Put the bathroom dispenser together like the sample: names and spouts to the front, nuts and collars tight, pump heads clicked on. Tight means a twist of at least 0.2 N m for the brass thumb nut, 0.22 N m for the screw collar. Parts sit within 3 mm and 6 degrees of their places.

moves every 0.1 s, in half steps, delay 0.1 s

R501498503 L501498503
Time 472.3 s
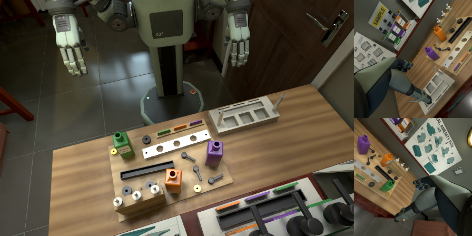C558 R434590359499600500515500401081t513490603i518589604m503590605r489590602e405557444 L542602375500600499485501599081t513510603i518411604m503411605r489410602e565555464

B502497501
B508488505
L497500501 B516476510
R491504495 B523464515
B529455518
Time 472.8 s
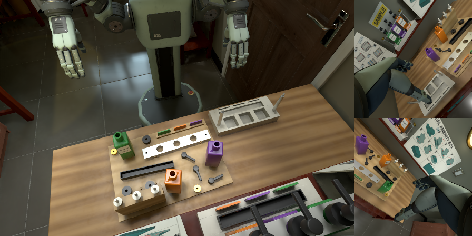C558 R431590352499600500517500401081t513490603i518589604m503590605r489590602e398557434 L538602371500600499483501599081t513510603i518411604m503411605r489410602e558555459

B533450520
L497498501 B535448521
B534448521
B532452520
B528458518
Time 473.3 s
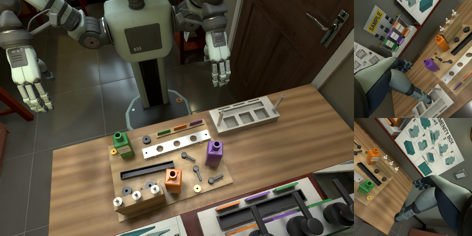C558 R417590325499600501524501403081t513490603i518589604m503590605r489590602e380557407 L523602352501600500476501597081t513510603i518411604m503411605r489410602e537555443

B522467514
B514477509
hold
hold
hold
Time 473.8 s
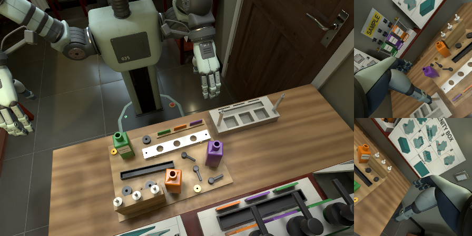C558 R412591315499600501527501404081t513490603i518589604m503590605r489590602e373557396 L517602345501600500473500596081t513510603i518411604m503411605r489410602e529555437

hold
hold
hold
hold
hold
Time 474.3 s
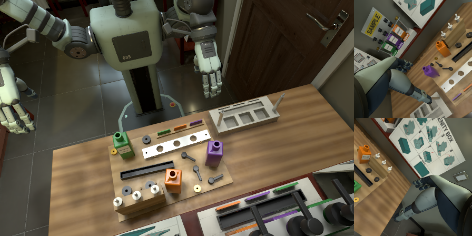C558 R413591316499600501527501404081t513490603i518589604m503590605r489590602e373557396 L518602346501600500473500596081t513510603i518411604m503411605r489410602e529555437

hold
hold
hold
hold
Lr500506501
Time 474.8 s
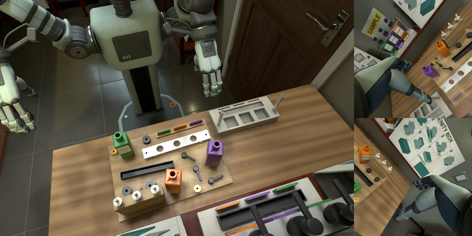C558 R413590316499600500527501404081t513490603i518589604m503590605r489590602e373557396 L518602346500600499473501596081t513510603i518411604m503411605r489410602e529555437

Li501500500m501500500r500528499
Li502500500r501552479
Lm502500500r502548457
Lr500527459
Lr500504476
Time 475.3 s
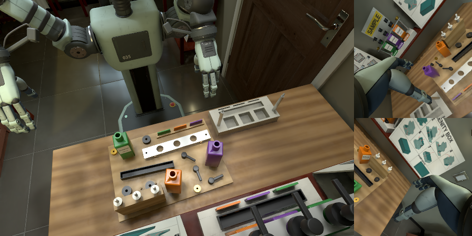C558 R413590316499600500527501404081t513490603i518589604m503590605r489590602e373557396 L518602346500600499473501596081t513510603i520411604m505411605r490466572e529555437

Lr501501493
Lr501500496
R492500503500504500500 L496494500t500497501i500506501m500503500r501500497
R476506503500512500500e488508494 L490484493t500494501i500509501m500507500e496502482
R456512502500522500500e475514492 L478496482t500491501i500511501m500510500e496506469
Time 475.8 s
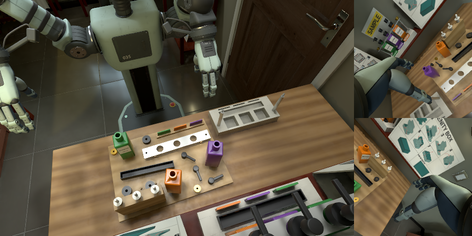C558 R412590316499600500525501403081t513490603i518589604m503590605r489590602e373557396 L518601346500600499473501596081t513509604i520415605m505412605r492467556e529555437

R441518501498530499500e469518491 L465532468500502500500t500489500i500510500m500511500
R437518499498532499500e470518493 L455564457t500489500i500511500m500511500
R445516501500528500500e476514494 L449578451500502500500t500489500i500510500m500511500
R462510503500520500500e487508495 L445582449500504500500t500494500i500504500m500505500
R482504504500510500500 L445584449t500494500i500503500m500505500
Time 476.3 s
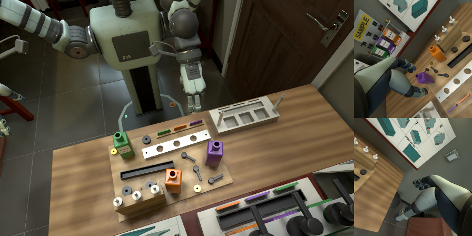C558 R397595316500600500499500400081t513490603i518589604m503590605r489590602e365561395 L505616334501600500475500597049t513492605i520432606m505430605r492466556e525558421

L447584450499502502500t500499500i500501500m500501500
L445584449499502502500t500493500i500505500m500504500r500500499
L445584449t500499500i500501500m500501500
L445584449498504499500t500498500i500501500m500502500
L445584449i500499500
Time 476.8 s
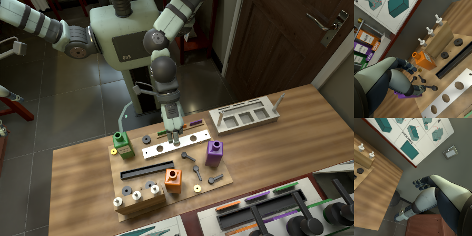C558 R397595316500600500498500400081t513490603i518589604m503590605r489590602e365562395 L492636321500600500477500597042t513488605i520434606m505432605r492466555e517565406

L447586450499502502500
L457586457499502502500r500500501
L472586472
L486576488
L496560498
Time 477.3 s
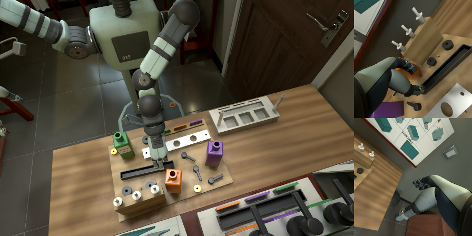C558 R397595316500600500498500400081t513490603i518589604m503590605r489590602e365562395 L481660310500600500479500598042t513488605i520434606m505433605r492466556e506581389

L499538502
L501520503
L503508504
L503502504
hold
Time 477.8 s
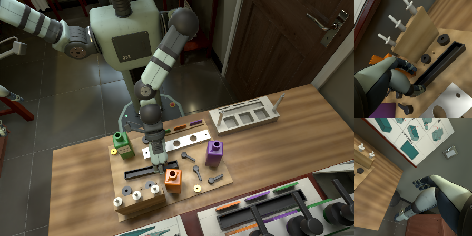C558 R397595316500600500498500400081t513490603i518589604m503590605r489590602e365562395 L481666310500600500479500598042t513488605i520434606m505433605r492466556e506584387

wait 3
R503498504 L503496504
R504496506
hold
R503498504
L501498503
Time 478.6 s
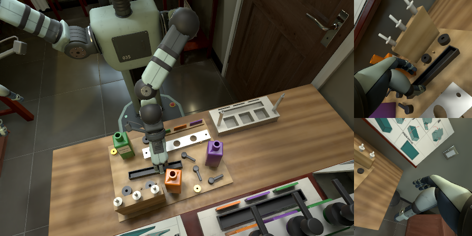C558 R397595316500600500498500400081t513490603i518589604m503590605r489590602e365561395 L481666310500600500479500598042t513488605i520434606m505433605r492466556e506584387

L501500503t500499500i500502500m500502500
R501498503 L499510497t500498500i500501500m500501500
L496522494500502500500t500493499i500503499m500503499r500500498
L495530493t500498500i500503500m500503500r500500499
L497532496t500496500i500505500m500505500
L500526500498500499500t500497500m500504500r500500501
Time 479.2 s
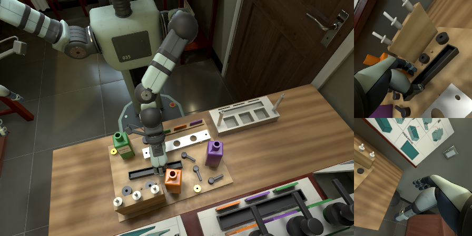C558 R397595316500600500498500400081t513490603i518589604m503590605r489590602e365561395 L480670309500600500479500598035t513484604i520437605m505436605r492466555e505587385

L501516503t500496500i500505500m500505500
L501506503t500496500i500505500m500505500
Li500505500m500505500
Lt500496500i500505500m500505500
Lt499500500i500501500m500501500
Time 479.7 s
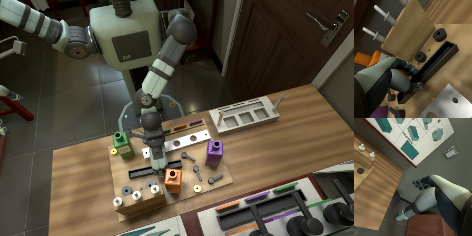C558 R397595316500600500498500400081t513490603i518589604m503590605r489590602e365561395 L480674308500600499479501598024t513480604i520443606m505443605r492466556e504589384

Lt500494499i500502499m500501499r500500499
Lt501489497i500505498m500504498r500500497
Lt501485496i499507498m500506498
hold
Li499508498m499507498r500500498
Lr500500498
Lr500500498
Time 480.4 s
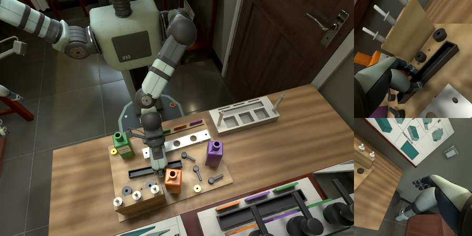C558 R397595316500600500498500400081t513490603i518589604m503590605r489590602e365561395 L480674308500600499479501598021t513478604i520445605m505444605r492466551e504589384

hold
L501496503r500500498
L504482506
L506462510
L518446527503500499500r500499498
L531442550504498500500
L544452572504498500500
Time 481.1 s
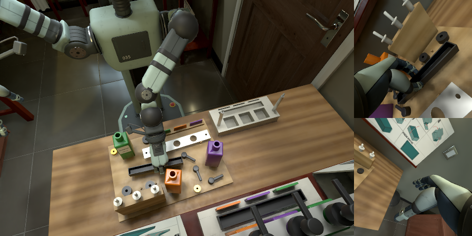C558 R397595316500600500498500400081t513490603i518589604m503590605r489590602e365561395 L482666312501600501479499598021t513478604i520445605m505445605r492466548e508581389

L554466587506498501500
L560476594506498501500r499499499
L559480596506498501500
L559482596507500499500
L559482596509498500500
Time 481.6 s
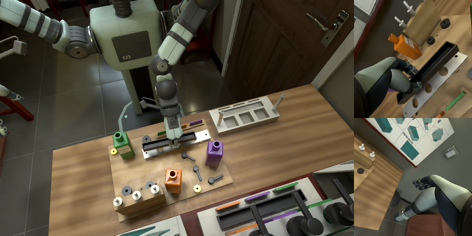C558 R397595316500600500498500400081t513490603i518589604m503590605r489590602e365561395 L496659334500600505478495597021t513478604i520445605m505445605r491464547e524569404

L559482596509498500500
L559482596508498502500e565486574
L559484596506498501500e566492581
L560482594507498499500e562498586
L566482590507498499500e561504592
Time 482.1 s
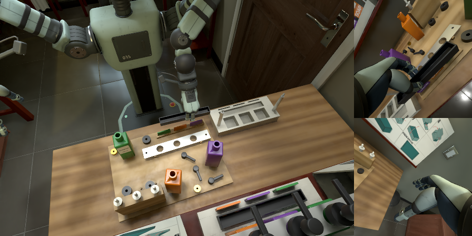C558 R397595316500600500498500400081t513490603i518589604m503590605r489590602e365562395 L511655359499599511476489597021t513478604i520445605m505445605r491464547e541565426

L573480580509498500500e570524592
L587482558e584554582
L599484535507500499500e588580565
L610484514509498500500e573582546
L612486501509498500500
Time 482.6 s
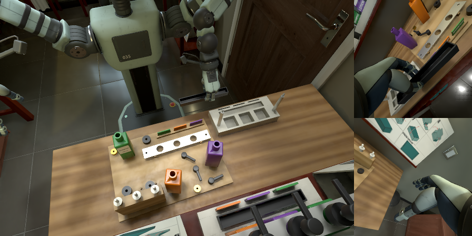C558 R397595317500600500498500400081t513490603i518589604m503590605r489590602e365562395 L531651374499599516475484596021t513478604i520445605m505445605r491464547e558575443

L609486493507498499500
L609486493505498498500
L607498492505498498500
L602516494
L575542494503500499500
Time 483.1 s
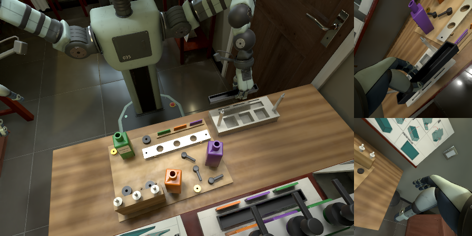C558 R397595317500600500498500400081t513490603i518589604m503590605r489590602e365562395 L562649373498597523474477594021t513478604i520445605m505445605r491464547e566587450

L544558498
L518554500501500498500
L504538502
L497522501
L497510501
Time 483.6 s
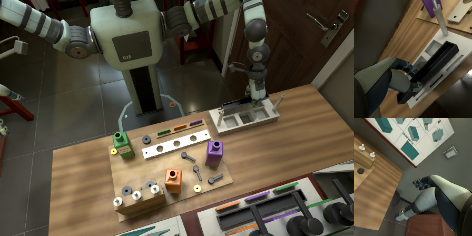C558 R398595316500600500498500400081t513490603i518589604m503590605r489590602e365562395 L571661372499597524474476594021t513478604i520445605m505445605r491464547e569592448

L499506502
L499506502
hold
hold
hold
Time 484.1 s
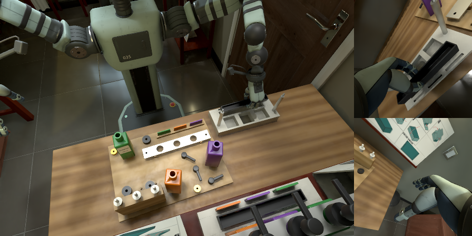C558 R397595316500600500498500400081t513490603i518589604m503590605r489590602e365562395 L571663372499597524474476594021t513478604i520445605m505445605r491464547e569593448

hold
L497498501
L495498502
hold
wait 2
L498504499
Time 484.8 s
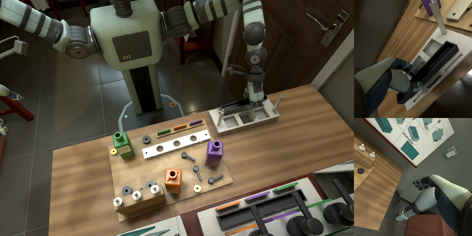C558 R397595316500600500498500400081t513490603i518589604m503590605r489590602e365562395 L571663372499597524474476594021t513478604i520445605m505445605r491464547e569593448

L497510496499498502500
L497512496
L498510499
L499512502
L499512502
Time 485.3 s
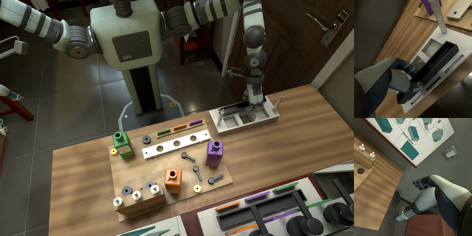C558 R397595316500600500498500400081t513490603i518589604m503590605r489590602e365562395 L570666371498597524473476593021t513478604i520445605m505445605r491464547e569593447

L496508500
L491504500
L493504501497500505500
L499506502495500509500t503486497i498508498m501507498
L501506498498500508500
